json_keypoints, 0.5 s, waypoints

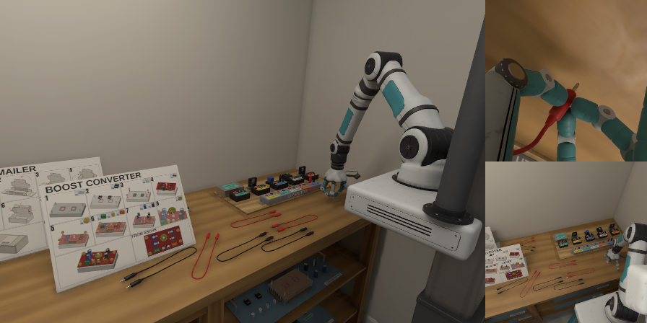R 483 -246 52, 0 -2 -100, 20 98 -2, 9, tips 0 -12 132, 102 -33 138, 8 9 132, -8 11 132, -103 -34 137. Base. Camera -198 864 570, 76 -59 -28, -60 -80 4
{"arm": {"points": [482.3, -243.3, 171.7, 479.9, -260.4, 52.1, 485.8, -231.6, 51.5], "thumb": [0.0, -11.9, 132.4], "index": [102.4, -33.4, 137.7], "middle": [7.9, 9.4, 131.7], "ring": [-7.9, 11.4, 132.1], "little": [-102.8, -33.7, 137.4]}, "base": [0.0, 0.0, 0.000]}

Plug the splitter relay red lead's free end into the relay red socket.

{"arm": {"points": [473.7, -246.9, 134.2, 469.7, -263.4, 14.6, 476.2, -237.6, 13.8], "thumb": [0.0, -10.1, 131.1], "index": [102.3, -33.4, 137.8], "middle": [7.5, 9.0, 131.4], "ring": [-7.1, 9.8, 131.1], "little": [-103.2, -33.8, 136.8]}, "base": [0.0, 0.1, 0.000]}
